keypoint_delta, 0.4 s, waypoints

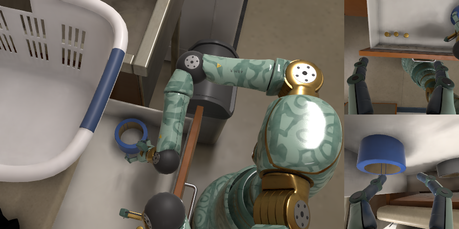R -103 1010 402, -54 70 46, -64 0 -77, 40, tips 0 -26 96, 0 25 97. L -43 793 147, -20 98 6, 26 0 97, 83, tips 0 50 96, 0 -49 97. Camera 1819, 1 89 45, 100 -1 0

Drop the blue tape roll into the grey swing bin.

R459552530502500504497500497t500500500i500500500 L500500500
